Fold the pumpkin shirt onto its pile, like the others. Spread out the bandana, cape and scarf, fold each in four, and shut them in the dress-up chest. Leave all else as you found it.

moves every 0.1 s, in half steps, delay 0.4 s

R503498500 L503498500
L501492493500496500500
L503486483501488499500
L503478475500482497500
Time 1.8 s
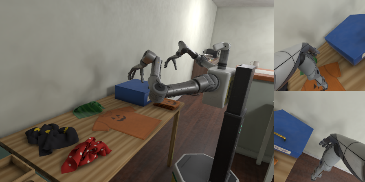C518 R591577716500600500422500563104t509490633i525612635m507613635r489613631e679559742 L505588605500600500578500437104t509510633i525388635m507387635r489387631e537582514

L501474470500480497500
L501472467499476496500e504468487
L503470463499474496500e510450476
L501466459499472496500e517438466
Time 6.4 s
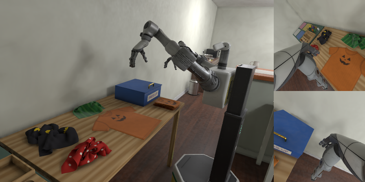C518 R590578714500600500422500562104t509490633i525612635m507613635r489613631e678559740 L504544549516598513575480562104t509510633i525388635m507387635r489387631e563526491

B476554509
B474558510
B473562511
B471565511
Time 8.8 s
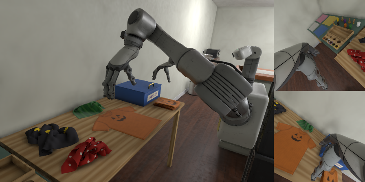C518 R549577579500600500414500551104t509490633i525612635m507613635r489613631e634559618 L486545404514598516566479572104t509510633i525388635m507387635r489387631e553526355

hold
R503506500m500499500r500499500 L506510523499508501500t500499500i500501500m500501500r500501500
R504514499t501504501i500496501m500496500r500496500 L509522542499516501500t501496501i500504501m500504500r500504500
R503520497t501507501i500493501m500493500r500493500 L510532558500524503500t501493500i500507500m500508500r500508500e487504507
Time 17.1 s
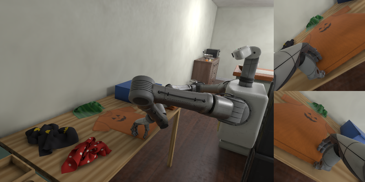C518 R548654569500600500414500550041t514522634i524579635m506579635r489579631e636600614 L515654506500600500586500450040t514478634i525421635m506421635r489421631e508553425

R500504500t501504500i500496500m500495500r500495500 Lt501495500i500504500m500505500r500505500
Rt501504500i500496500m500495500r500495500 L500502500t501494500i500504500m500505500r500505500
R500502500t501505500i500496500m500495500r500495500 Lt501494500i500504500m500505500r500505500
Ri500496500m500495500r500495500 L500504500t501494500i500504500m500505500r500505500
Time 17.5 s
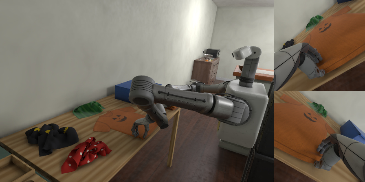C518 R548654569500600500414500550033t514525634i524574635m506573635r489572631e636600614 L515654506500600500586500450032t514474634i525426635m506427635r489427631e508553425

Rt501505500i500496500m500495500r500495500 Lt501494500i500504500m500505500r500505500
Rt501505500i500496500m500495500r500495500 Lt501493499i500504500m500505500r500505500
R501502499t501505500i500496500m500494500r500495500 Lt501493499i500504500m500505500r500505500
Rt501505500i500496500m500494500r500494500 L501502499t501494500i500504500m500505500r500505500
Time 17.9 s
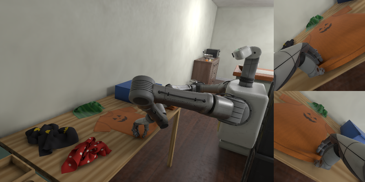C518 R548654569500600500414500550024t515528634i524569635m506567635r489566631e636600614 L515654506500600500586500450021t515469635i525431635m506433635r489434631e508553425

Rt501505500i500496500m500494499r500494500 L501502499i500504500m500505500r500505500
Rt501505500i500496500m500494499r500494500 Lt501496500i500504500m500505500r500505500
Rt501505500i500496500m500494500r500495500 L501504499t501494500i500505500m500506500r500506500
Rt501506500i500495500m500495500 Lt501493499i500505500m500506499
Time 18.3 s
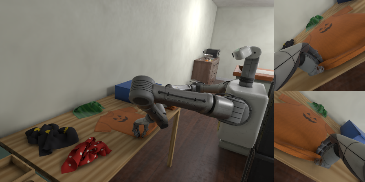C518 R548654569500600500414500550014t516533634i524564635m506561636r489559632e636600614 L515654506500600500586500450009t516463634i525436635m506439635r489440631e508553425

Rt501506500i500495500m500495500 Lt500497499i499505500m500506499
Ri500495500 Li499506500m500502499
Rt501503499i500495499m500498499 L501504499i499507499
Rt502513496i499495498m499495497 Lt501488497i499506498m499505498
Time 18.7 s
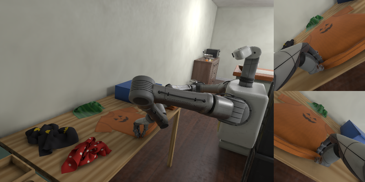C518 R548653569500600500414500550005t516536635i524559635m507555636r489552632e636600614 L515653506500600500586500450003t517461636i526440636m507443636r489447632e508553425

Rt504530489i497488494m499490495 Lt503472490i497513494m499509496
Rt506543479i495481490m499486492 Lt506458479i495520489m499514493
R503502500t507546475i495477488m498484491 Lt507453474i494523487m499516491
Rt506544476 Lt507453475
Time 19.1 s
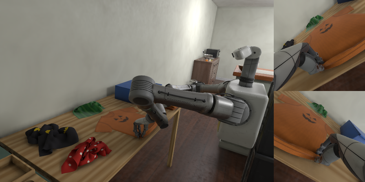C518 R548653569500600500414500550002t516536635i525554635m507554637r489551632e636600614 L515653506500600500586500450002t516462635i525444636m507444636r489448632e508553425

Rt506543476 Lt507454475
R501504499t506543476m498485491 Lt506455476
Rt506543476 L500504497t506455475
R501502499t506543476 Lt506456475
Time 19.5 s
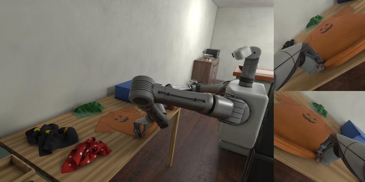C518 R548653569500600500414500550000t517541635i525554635m506553636r489551632e636600614 L515653506500600500586500450000t517460635i525444636m507445636r489448632e508553425

Rt506543476 Lt506456475
Rt506543476 Lt506456475
R501504499t506543476 Lt506456475
Rt506543476 Lt506456475
Rt506543476 Lt506456475
Rt506543476 Lt506456475
Rt506543476 Lt506456475
Rt506543476 Lt506456475
Rt506543476 Lt506456475
R501502499t506543476 Lt506456475
Rt506543476 Lt506456475
Rt506543476 Lt506456475
R501504499t506543476 Lt506456475
Rt506543476 Lt506456475
Rt506543476 Lt506456475
Rt506543476 Lt506456475
Rt506543476 Lt506456475
Rt506543476 Lt506456475
Rt506543476 Lt506456475
R501496499t506543476 L500498497t506456475
R501484499t506543476 L500486497t506456475
R501468499t506543476 L499470499t506456475
R501454496t506543476 L497454497t506456475
R501444496t506543476 L499444496t506456475e510454487
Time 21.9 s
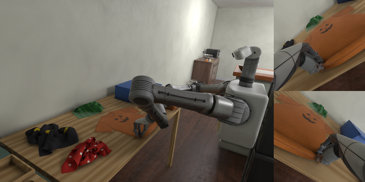C518 R548653569499600500414499550000t517541634i525555635m506553636r489551632e636600614 L515653506500600500586500450000t517459635i526443636m505445636r489448632e508553425

R501436496t506543476 L499436496t506456475e513446487
R500432497499500499500t506543476 L500432497t506456475e514446483
R501432496t506543476 L500432497t506456475e517448483
R501432496t506543476 L500432497t506456475e518448484
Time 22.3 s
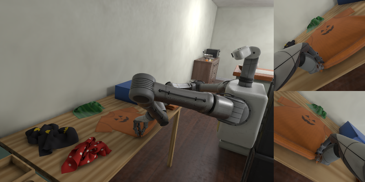C518 R548648569499600500414499550000t517541634i525555635m506553636r489551632e635597615 L514648506500600500586500450000t517459635i526443636m505445636r489448632e509549423

R503432497499500496500t506543476 L500432497497500497500t506456475e521446487
R503432497497500494500t506543476 L500432497496500496500t506456475e524444487
R503434497496500493500t506543476 L501434499496500493500t506456475e525446489
R504434496496500490500t506543476 L503432497494500492500t506456475e528446489
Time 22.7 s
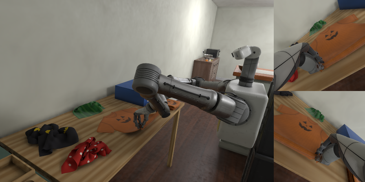C518 R548634568500600499414500551000t517541634i525555635m506553636r489551632e633589616 L514635505500600500586500450000t517459635i526443636m505444636r489448632e512538419

R506432494496500490500t506543476 L504432496494500492500t506456475e528446489
R506432494494500492500t506543476 L504432496494500492500t506456475e530450490
R508432494494500492500t506543476 L507432496494500492500t506456475e530452490
R510434493496500490500t506543476 L508432494494500492500t506456475e531456491
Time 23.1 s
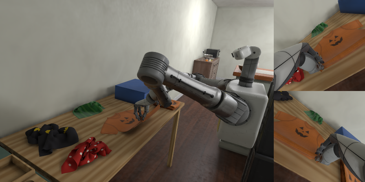C518 R548621567503600498414504551000t517541634i525555635m506553636r489551632e631581617 L514621505503600498586496450000t517459635i526443636m505445636r489448632e517526415

R510434493496500490500t506543476 L508432494494500492500t506456475
R510436493494500492500t506543476e491446494 L508436494494500492500t506456475
R510440493496500493500t506543476e500436497 L508442494493500493500t506456475
R508450494497500494500t506543476e503442497 L508450494494500494500t506456475
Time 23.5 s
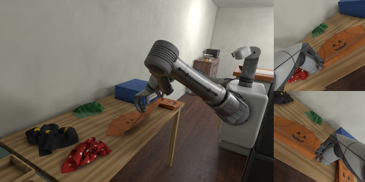C518 R550607566509599494414511550000t517541634i525555635m506553636r489551632e627573616 L515607504510599495586489450000t517459635i526443636m505445636r489448632e523516412

R508460497497500494500t506543476e501456496 L510458496496502496500t506456475
R506474497t506543476e500476497 L507474496t506456475
Rt506543476 L503488497499500499500t506456475
Rt506543476 Lt506456475
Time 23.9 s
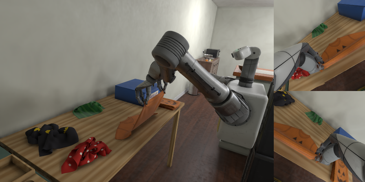C518 R552593565515598491415518550000t517541634i525555635m506553636r489551632e626562615 L516594503516598491585482451000t517459635i526443636m505445636r489448632e529508409

Rt506543476 Lt506456475
Rt506543476 Lt506456475
Rt506543476 Lt506456475
Rt506543476 Lt506456475
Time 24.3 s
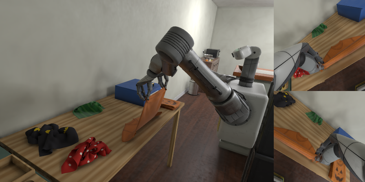C518 R553588564518598489416521549000t517541634i525555635m506553636r489551632e626556615 L518588502518598489584479450000t517459635i526443636m505445636r489448632e532505408

Rt506543476 Lt506456475
Rt506543476 Lt506456475
Rt506543476 Lt506456475
Rt506543476 Lt506456475
R501496499t506543476 L501496499t506456475
R506486497499500499500t506543476 L504488499t506456475
R508476494t506543476 L507476496499500499500t506456475
R513464493499500496500t506543476e501470496 L511464491499500496500t506456475
R514456491499500496500t506543476e504454493 L513456490499500496500t506456475
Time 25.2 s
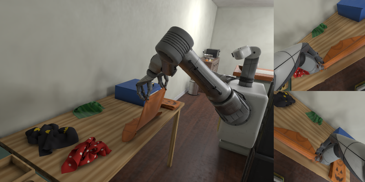C518 R553588564518598489416521550000t517541634i525555635m506553636r489551632e626556615 L517588502518598489584479451000t517459635i526443636m505445636r489448632e532505408

R514448489499500496500t506543476e506450491 L516448490497500497500t506456475
R515444487497500494500t506543476e507446490 L516442490496500496500t506456475
R517440489497500494500t506543476e506450489 L516440490497500494500t506456475
R517440489497500494500t506543476e507450487 L516440490497500494500t506456475
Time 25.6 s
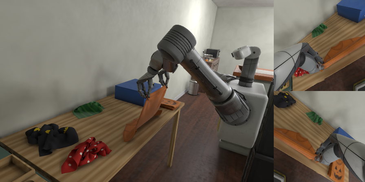C518 R554583564520597488416523549000t517541634i525555635m506553636r489551632e626553614 L519583501520597489584477451000t517459635i526443636m505445636r489448632e533504407

R517442489497500494500t506543476e508452486 L517442489497500494500t506456475
R517440489496498496500t506543476e510450484 L517442489494500494500t506456476
R517440489496498496500t506543476e513450484 L517442489494500494500t506456476
R517442489497500494500t506543476e506456483 L516440490497500494500t506456475
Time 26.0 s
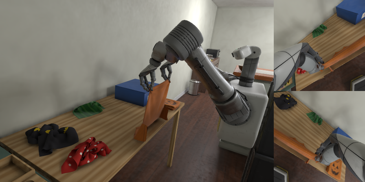C518 R558571561523596487417527549000t517541634i525555635m506553636r489551632e628541612 L522571499523597487583474451000t517459635i526443636m505445636r489448632e537500404

R516446490497500494500t506543476e504462484 L514446491497500494500t506456475
R514452489497500494500t506543476e507462484 L513452490t506456475
R511462491t506543476e508466486 L511460491497500497500t506455476
R510470493t506543476e506476489 L508470494497500497500t506455476
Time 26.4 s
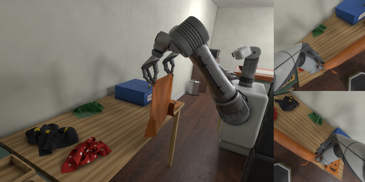C518 R561559559527595484418531548000t517541634i525555635m506553636r489551632e631530609 L525559497526595485582469452000t517459635i526444636m505445636r489448632e541497403

R507482496499500499500t506543476e503488494 L506484497t506455475
Rt506543476 Lt506456475
Rt506543476 L501498499t506456475
Rt506543476 Lt506456475
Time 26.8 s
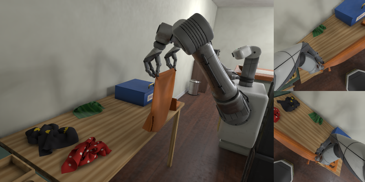C518 R563550557529594483419534547000t517541634i525555635m506553636r489551632e633522606 L527550495529594483581467452000t517459635i526444636m505445636r489448632e544495402

Rt506543476 Lt506456475
Rt506543476 Lt506456475
Rt506543476 L504498499t506456475
Rt506543476 Lt506456475
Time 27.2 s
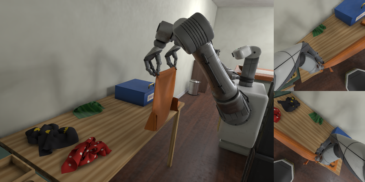C518 R564548557530594482419535547000t517541634i525555635m506553636r489551632e634520605 L528549495529594483581466453000t517459635i526443636m505445636r489448632e544494402

Rt506543476 Lt506456475
Rt506543476 Lt506456475
R504498499t506543476 Lt506456475
Rt506543476 Lt506456475
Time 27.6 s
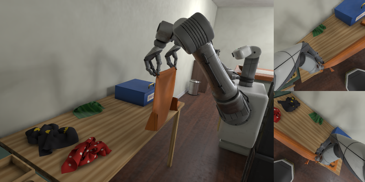C518 R564548557530594482419535547000t517541634i525555635m506553636r489551632e634520605 L528548495529594483581466453000t517459635i526443636m505445636r489448632e544494402

Rt506543476 Lt506456475
Rt506543476 Lt506456475
Rt506543476 Lt506456475
Rt506543476 Lt506456475
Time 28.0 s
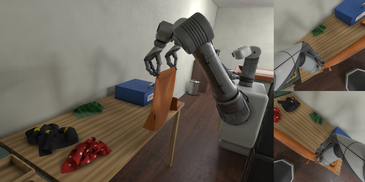C518 R564548557530594482419535547000t517541634i525555635m506553636r489551632e634520605 L528548495529594483581466453000t517459635i526443636m505445636r489448632e544494402

Rt506543476 Lt506456475
Rt506543476 Lt506456475
Rt506543476 Lt506456475
Rt506543476 Lt506456475
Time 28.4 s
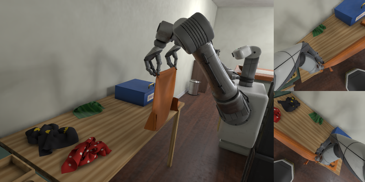C518 R564548557530594482419535547000t517541634i525555635m506553636r489551632e634520605 L528548495529594483581466453000t517459635i526443636m505445636r489448632e544494402

Rt506543476 Lt506456475
Rt506543476 Lt506456475
Rt506543476 Lt506456475
Rt506543476 Lt506456475
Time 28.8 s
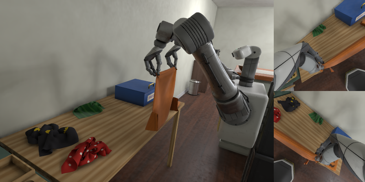C518 R564548557530594482419535547000t517541634i525555635m506553636r489551632e634520605 L528548495529594483581466453000t517459635i526443636m505445636r489448632e544494402

Rt506543476 Lt506456475
Rt506543476 Lt506456475
Rt506543476 Lt506456475
Rt506543476 Lt506456475
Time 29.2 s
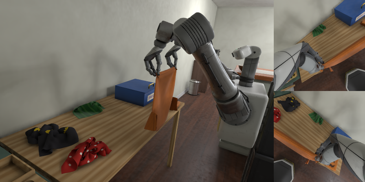C518 R564548557530594482419535547000t517541634i525555635m506553636r489551632e634520605 L528548495529594483581466453000t517459635i526443636m505445636r489448632e544494402

Rt506543476 Lt506456475
Rt506543476 Lt506456475
Rt506543476 Lt506456475
Rt506543476 Lt506456475
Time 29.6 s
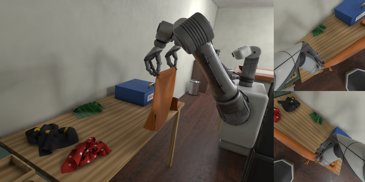C518 R564548557530594482419535547000t517541634i525555635m506553636r489551632e634520605 L528548495529594483581466453000t517459635i526443636m505445636r489448632e544494402

Rt506543476 Lt506456475
Rt506543476 Lt506456475
Rt506543476 Lt506456475
Rt506543476 Lt506456475
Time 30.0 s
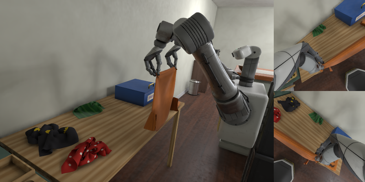C518 R564548557530594482419535547000t517541634i525555635m506553636r489551632e634520605 L528548495529594483581466453000t517459635i526443636m505445636r489448632e544494402

Rt506543476 Lt506456475
Rt506543476 Lt506456475
Rt506543476 Lt506456475
Rt506543476 Lt506456475
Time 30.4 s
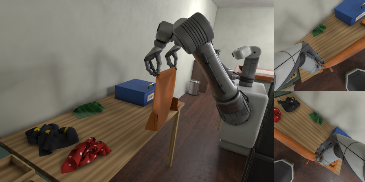C518 R564548557530594482419535547000t517541634i525555635m506553636r489551632e634520605 L528548495529594483581466453000t517459635i526443636m505445636r489448632e544494402

Rt506543476 Lt506456475
Rt506543476 Lt506456475
Rt506543476 Lt506456475
Rt506543476 Lt506456475
Rt506543476 Lt506456475
Rt506543476 Lt506456475
Rt506543476 Lt506456475
Rt506543476 Lt506456475
Rt506543476 Lt506456475
Rt506543476 Lt506456475
Rt506543476 Lt506456475
Rt506543476 Lt506456475
Rt506543476 Lt506456475
Rt506543476 Lt506456475
Rt506543476 Lt506456475
R501508499t506543476 L503508497t506456475
R501522499t506543476 L503522497t506456475
R501538499t506543476 L501538499t506456475
R503548497t506543476 L501548499t506456475
R503558497t506543476 L500558497t506456475e487512501
R503564500501500501500t506543476 L500564497t506456475e486514503
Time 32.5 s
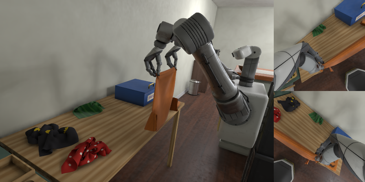C518 R564550557530594482419535547000t517541634i525555635m506553636r489551632e634521605 L528550495529594483581466453000t517459635i526443636m505445636r489448632e544494402

R501564499t506543476 L501564499t506456475e483516506
R501562499t506543476 L501562499t506456475e482516507
R500558500t506543476 L500560500t506456475e480516509
R497556503t506543476 L496558501t506456475e479516513
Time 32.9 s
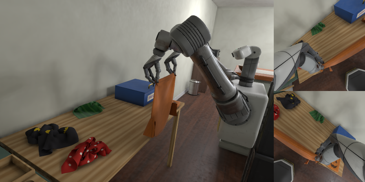C518 R564561557530594482419535547000t517541634i525555635m506553636r489551632e634525608 L528561495529594482581466453000t517459635i526443636m505445636r489448632e542497402

R487554507t506543476 L487554507t506456475e477516517
R479554513t506543476 L479552513t506456475e475518523
R470552519t506543476 L469552517t506456475e473520530
R465550521t506543476 L465550521t506456475
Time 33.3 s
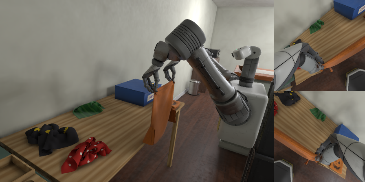C518 R564574557530594483419534547000t517541634i525555635m506553636r489551632e634531610 L527574495530594482581466453000t517459635i526443636m505445636r489448632e538500403

R459548524t506543476 L459548524t506456475
R458548526t506543476 L455548526t506456475
R453546527t506543476 L453548527t506456475
R451546530t506543476 L451546527t506456475
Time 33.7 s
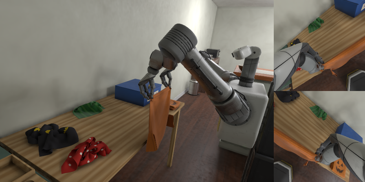C518 R558586560530594483419535547000t517541634i525555635m506553636r489551632e632536612 L522586498530594482581465453000t517459635i526443636m505445636r489448632e534503407

R451546527t506543476 L449544529t506456475e475528543
R452546529t506543476 L452546529t506456475e476528544
R455544526t506543476 L455546529t506456475e476532541
R458546526t506543476 L456546524t506456475e476534538
